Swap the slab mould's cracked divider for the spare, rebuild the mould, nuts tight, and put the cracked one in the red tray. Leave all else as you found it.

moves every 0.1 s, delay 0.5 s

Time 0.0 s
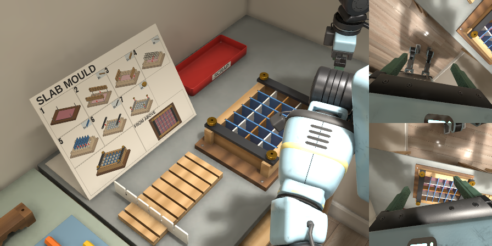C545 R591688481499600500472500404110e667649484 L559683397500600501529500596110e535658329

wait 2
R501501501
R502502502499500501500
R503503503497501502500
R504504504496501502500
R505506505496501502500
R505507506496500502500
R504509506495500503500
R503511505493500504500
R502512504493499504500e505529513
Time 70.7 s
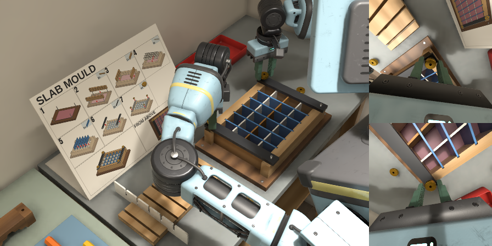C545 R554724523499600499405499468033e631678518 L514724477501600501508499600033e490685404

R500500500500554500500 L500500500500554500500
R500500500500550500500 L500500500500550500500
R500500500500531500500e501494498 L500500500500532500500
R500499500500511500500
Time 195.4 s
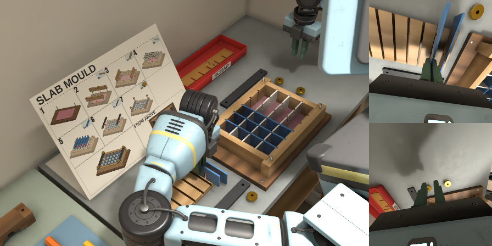C545 R584723547499600499573500432017e656680522 L503732442500600500565500576003e478683369

hold
L504490503
L510482507
L522484518e506487524
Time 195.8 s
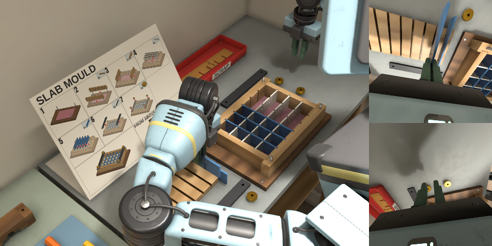C545 R584723547499600499573500432017e656680522 L503722442500600500565500576003e478679370

L534492529
L542497535
L544500535
L543500534501500500500
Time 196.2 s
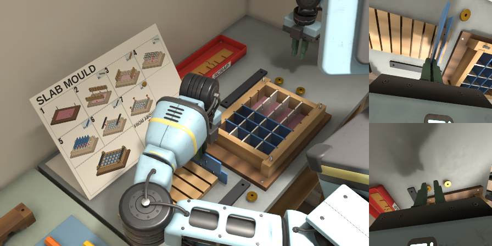C545 R584723547499600499573500432017e656680522 L505719443500600500565500576003e478678371

L543500534
L543500535e528495544
L543500536e531494542
L543500535e534496540
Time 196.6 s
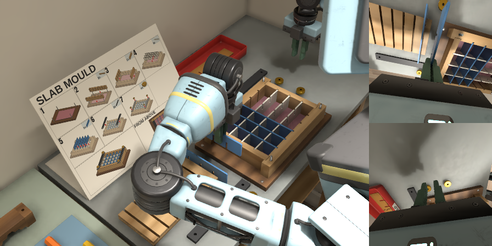C545 R584723547499600499573500432017e656680522 L520716455500600499565500576003e482674386

L543500534501501500500e536496537
L542500534
L539503532
L527509522
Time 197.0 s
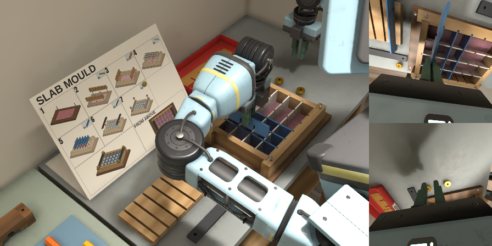C545 R584723547499600499573500432017e656680522 L539716470500600500565500576003e493672405

L513514511
L504511504
hold
hold
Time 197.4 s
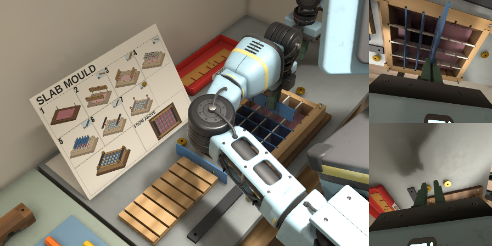C545 R584723547499600499573500432017e656680522 L558716485500600500566500575003e509671422

hold
hold
hold
hold
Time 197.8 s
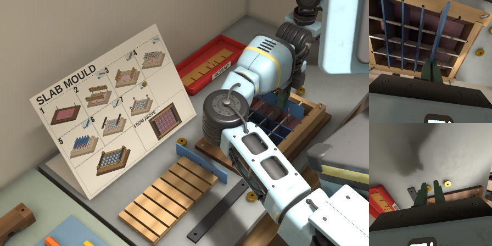C545 R584723547499600499573500432017e656680522 L563720489500600500566500575003e517673427

L500504500499500499500
L500508500
L500509500499500499500
L500507500
L500506500
L500505500
L500503500
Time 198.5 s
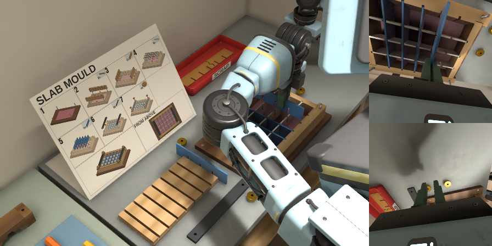C545 R584723547499600499573500432017e656680522 L563720489500600501566500575003e517673427

hold
hold
L500508500
L500515500
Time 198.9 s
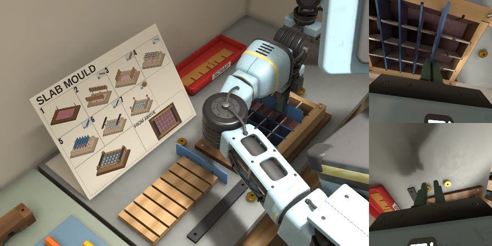C545 R584723547499600499573500432017e656680522 L563724489501600499566500575003e517675428

L500519500501500501500
L500519500
L500516499
L500510500
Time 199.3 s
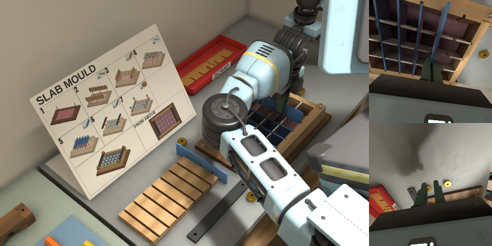C545 R584723547499600499573500432017e656680522 L563725489501600499566500575003e517676428

L500505500
hold
hold
L500503500500500501514
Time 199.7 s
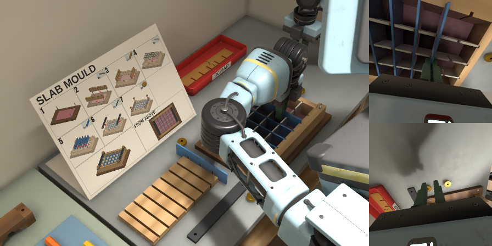C545 R584723547499600499573500432017e656680522 L563732489500600500566500575003e516679428

hold
hold
hold
L500497500
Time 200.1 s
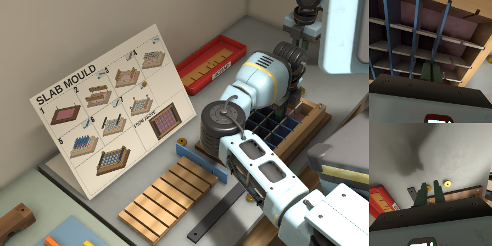C545 R584723547499600499573500432017e656680522 L563734489501600500566499575003e516681428

L500493500
L500486500
L500478500
L497471498
L492466494
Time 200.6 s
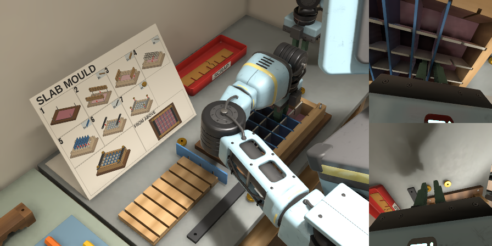C545 R584723547499600499573500432017e656680522 L563735489500600500566500575017e516681428

L481472486
L468485476
L460497469
L458500468
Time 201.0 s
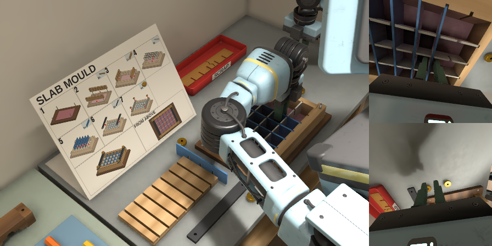C545 R584723547499600499573500432017e656680522 L563729489500600500566500575017e516678428

L459501468
L459501468
L459500468e471500459
L458500468e475499459
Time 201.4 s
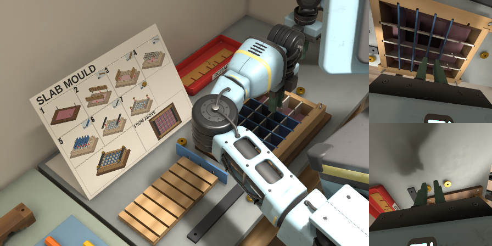C545 R584723547499600499573500432017e656680522 L557719485500600501566500575017e509673422

L459500468499499500500
L459500468
L462507470
L468517475
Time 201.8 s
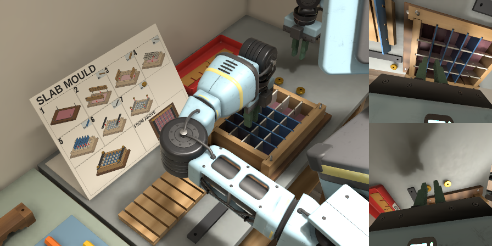C545 R584723547499600499573500432017e656680522 L537719470500600501566499575017e493674406

L479523483
L491523493
L498517500
L500509501
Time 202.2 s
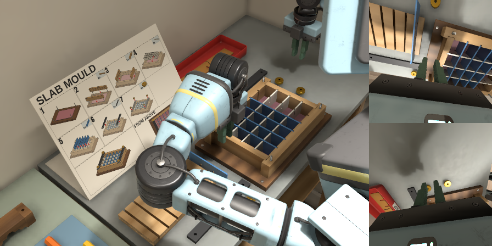C545 R584723547499600499573500432017e656680522 L519719456500600500565500576017e483675388

hold
hold
hold
hold
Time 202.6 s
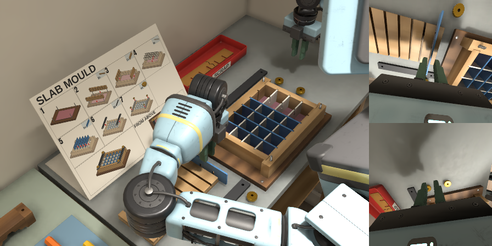C545 R584723547499600499573500432017e656680522 L509727448500600500565500576017e479680377

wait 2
L500508500
L501517500
L501521500
L500518500e500505500
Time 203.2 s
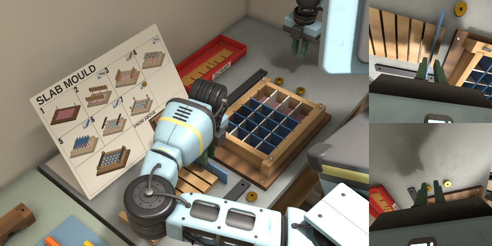C545 R584723547499600499573500432017e656680522 L509729449500600500565500576017e479681377

L500511500
L500503500
hold
hold
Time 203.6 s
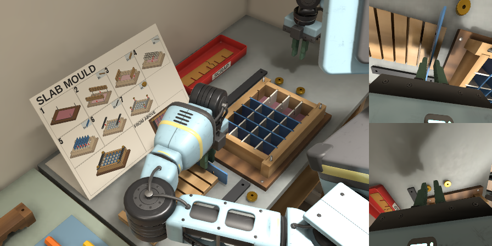C545 R584723547499600499573500432017e656680522 L509734449500600500565500576017e479683377

L500500500500500500483
hold
hold
hold
L500499500
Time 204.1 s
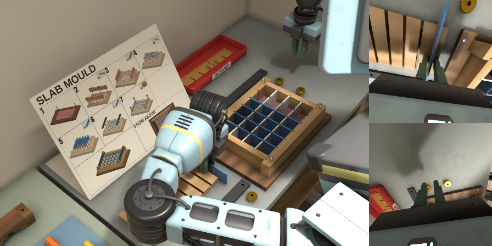C545 R584723547499600499573500432017e656680522 L509738449500600500565500576017e479685377

L500496500
L500489500
L500482500
L500476500
L500472500
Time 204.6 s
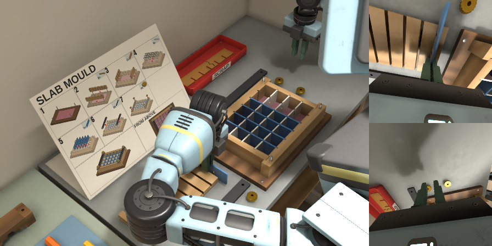C545 R584723547499600499573500432017e656680522 L509738449500600500565500576003e479685377

L500475500
L500481500
L500488500
hold
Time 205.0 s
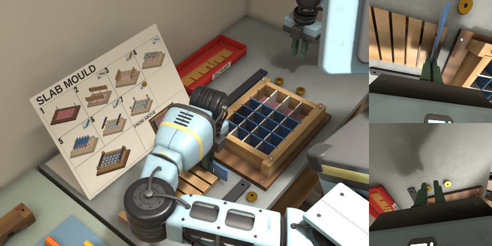C545 R584723547499600499573500432017e656680522 L509733449500600500565500576003e479683377

hold
hold
hold
L502491502
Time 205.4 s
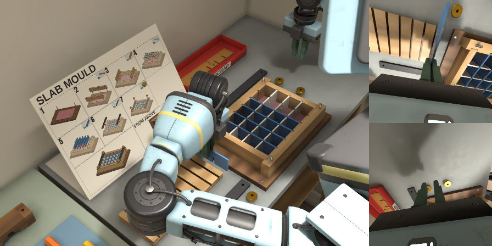C545 R584723547499600499573500432017e656680522 L509723448500600500565500576003e479678378

L507483506
L518484515
L529490524e511488530
L536495530
L539498532
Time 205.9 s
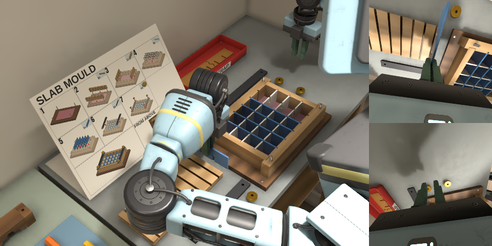C545 R584723547499600499573500432017e656680522 L509722448500600500565500576003e479678378

L540500532501500500500
L539500532
L539500532
L539500531
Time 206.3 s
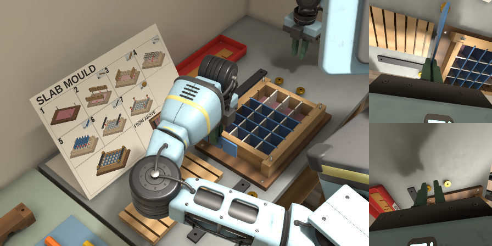C545 R584723547499600499573500432017e656680522 L516716454500600500565500576003e483674386

L539500531
L538500532
L539500532
L539500532501501500500
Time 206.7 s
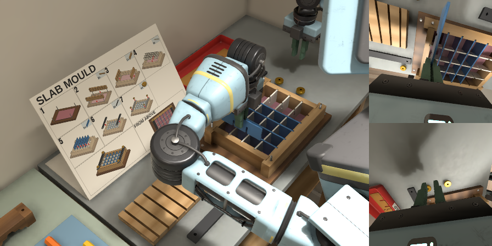C545 R584723547499600499573500432017e656680522 L534715468500600500565500576003e492672404

L537501530
L533503527
L522509518
L511514509
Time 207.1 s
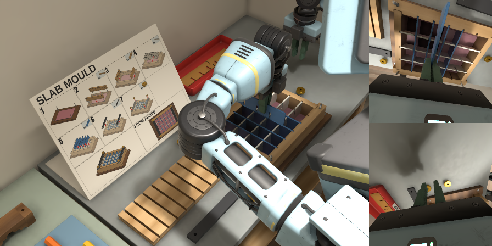C545 R584723547499600499573500432017e656680522 L549715480500600500565500576003e506671419

L503510503
L500503501
L500500500
hold
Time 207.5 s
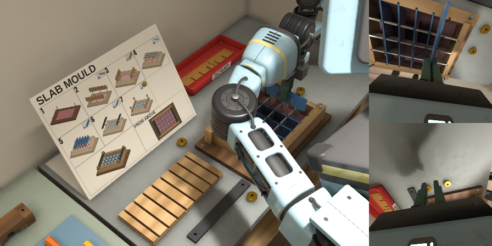C545 R584723547499600499573500432017e656680522 L567716494500600500566500575003e523671431

hold
hold
hold
L500504500499500499500
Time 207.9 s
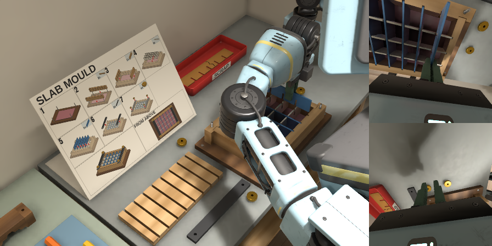C545 R584723547499600499573500432017e656680522 L570720497500600501566499575003e527673432

L501508500498500498500
L501509500
L500507500
L500505499
L500505499
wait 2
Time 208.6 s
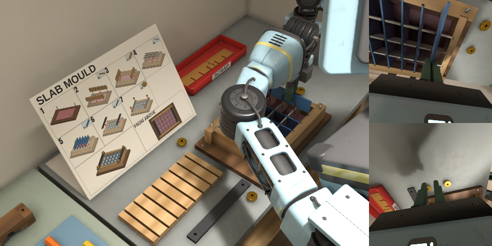C545 R584723547499600499573500432017e656680522 L570722497501600499566500575003e527674433

hold
L500500500
L500501500
L500508500
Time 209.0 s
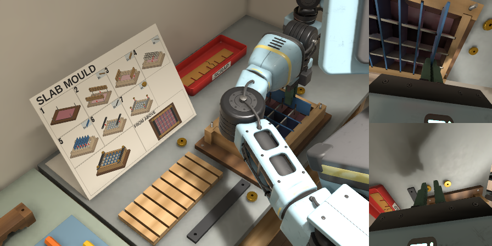C545 R584723547499600499573500432017e656680522 L570724496502600499566500575003e526676433

L500515500500500501500
L500519500501500501500
L500519500501500501500
L500516500
L500510500
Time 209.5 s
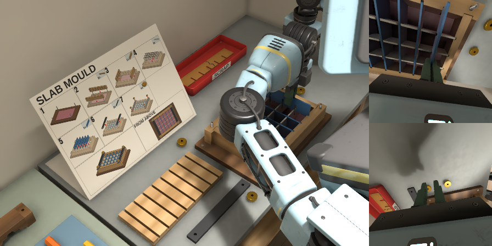C545 R584723547499600499573500432017e656680522 L570725496502600499566500575003e526676433

L500504500
hold
hold
R500500500500500500527 L500502500500500501535
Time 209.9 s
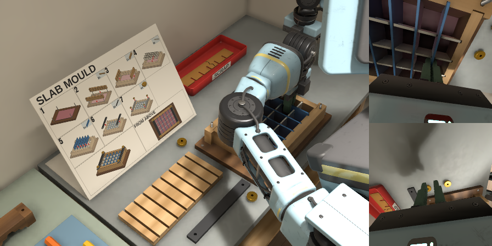C545 R584723547499600499573500432017e656680522 L570732496500600500566500575003e526680433

hold
hold
hold
hold
hold
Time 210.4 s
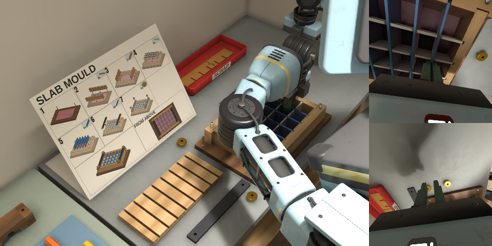C545 R584723547499600499573500432017e656680522 L570734496500600500566500575003e526681433

R500498500 L500498501
R500494500 L500493500
R500486500 L500486500
R500478500 L500478500e500484498
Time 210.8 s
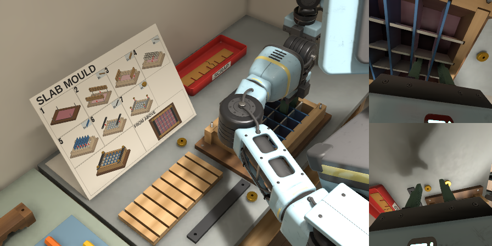C545 R584723547499600499573500432044e657680522 L570735496499600500566500575038e526681433

R495480499 L497472496500498500500
R487491495 L493467490500494500500
R480500492 L485473479500488499500
R475503491500499500500 L476486467500482500500
R473503490 L471497459500478500500
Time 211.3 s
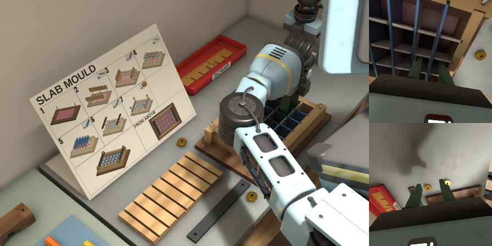C545 R584721547499600499573500432044e656679522 L570733496499600500566500575038e526679433

R473503490e476498497 L470500456500477500500
R474503490e477496496 L471501456499476499500
R474502490501499500500 L471501457499476499500
R473502490 L470501457499476500500
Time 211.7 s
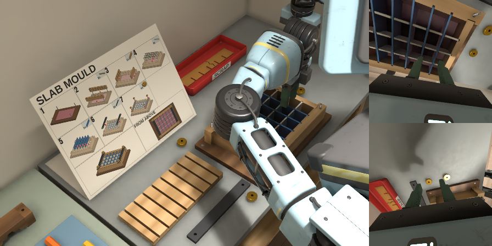C545 R579715545499600499573500432044e651677522 L567719492500600500558500581038e521672430

R473504490 L470501456499476500500
R473503491 L471500457500476500500
R474502491 L471500457500476500500
R474502490500499500500 L470500457499476500500e477499451
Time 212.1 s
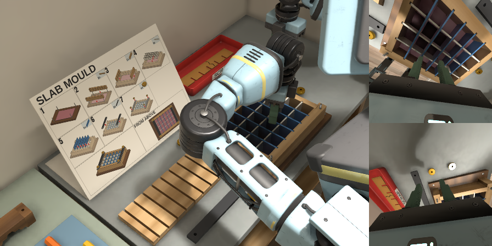C545 R568716541499600499574500433044e641676521 L554718474500600501528499596038e503671416

R474503490 L470500457499477499500e481499448
R474505490 L471500457499477499500e484499446
R476508491 L471501457499477500500
R480512493500499501500 L471500457500476500500
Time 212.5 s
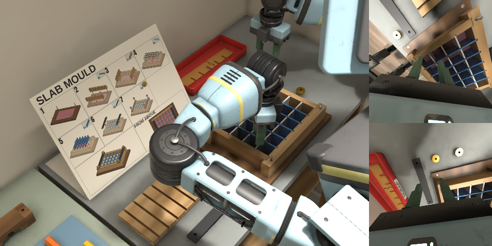C545 R556717537499600499575500433044e630676518 L541718456500600501492499600038e489671398

R488519496 L471500457500476500500
R494520498 L475508463499480500500
R498519499 L482522473499485500500
R500516500 L489529484499491500500
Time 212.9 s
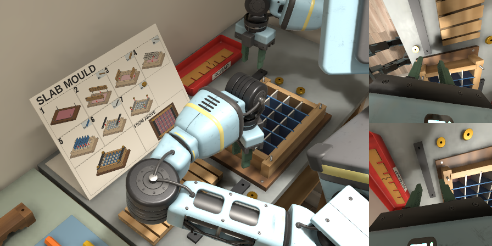C545 R545719532500600499575500434044e619676513 L528719437501600501458499591038e480671376

R500511501 L495526494
R500506501 L499517499
R500502500 L500507500
hold
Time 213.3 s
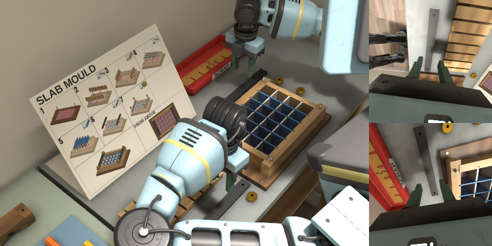C545 R539726530499600499576500435044e613680511 L515720419501600502430499572038e477674352

R500500500
hold
hold
hold
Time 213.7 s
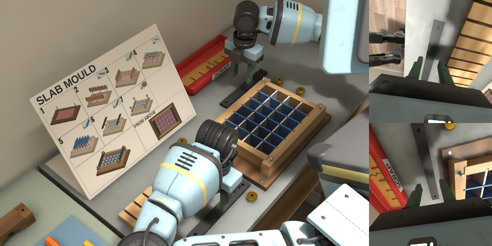C545 R538731530499600499576500435044e613682511 L512730415501600501425500566038e477679346

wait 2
R502507502 L502508503500500500506e499500503
R504516505e504504503 L504516505e499502507
R506523507 L505522506
R505523508501500500500 L506524507
R505523506 L505522506
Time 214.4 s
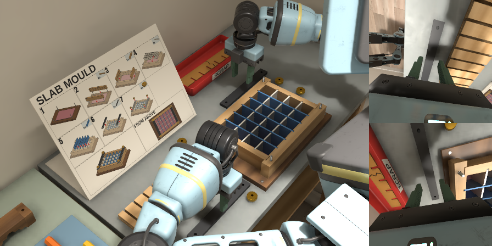C545 R538731530499600499576500435044e613683511 L512731415501600501425500566038e477680345

R504517505 L503516505
R503509503 L502509503
hold
hold
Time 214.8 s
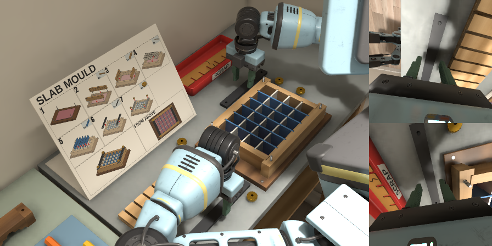C545 R540738532499600499576500435044e615684512 L514738417501600501425500566044e477681348

hold
hold
hold
R500500499500500500460 L500500500500500500460
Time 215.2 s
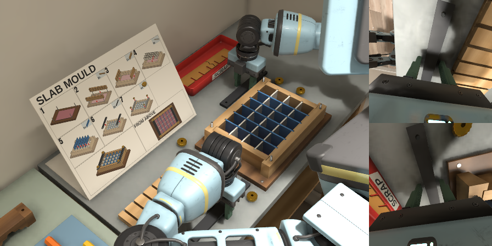C545 R542744534499600500576501434044e616688512 L515744419501600501425500566044e477684351

R500500499500500500460 L500500500500500500460
R500500500500500500461 L500500500500500500460
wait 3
R500498500 L500498500
R500496500 L500495500
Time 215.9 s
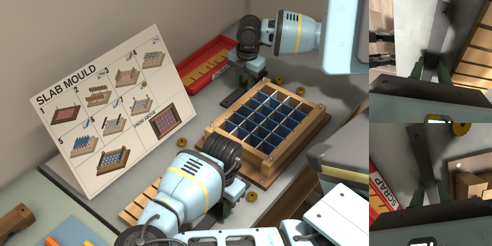C545 R542744534499600500576501435027e616688513 L515744419501600501425500566028e477684351

R500490500 L500490500
R500482500 L500483500
R500479500 L500480500
R500481500 L500481500
R500487500 L500487500
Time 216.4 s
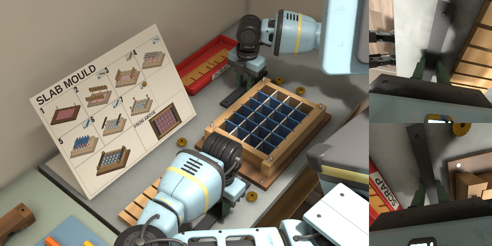C545 R542744534499600500576501435027e616688513 L515743419501600501425500566027e477684351

R500494500 L500494500
L500498500
hold
hold
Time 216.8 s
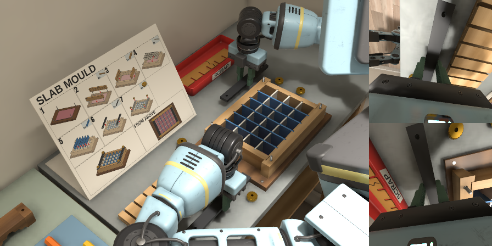C545 R542737534499600500576501435027e616685513 L515737419501600501425500566027e477682351

R500489500 L500489500
R501477499500502500500 L500478501500501500500e501488502
R506467495500508500500 L503469508500508500500e500482510
R512467491500516500500 L506467516500517500500
R519478486499525500500e522489510 L509478525500526500500
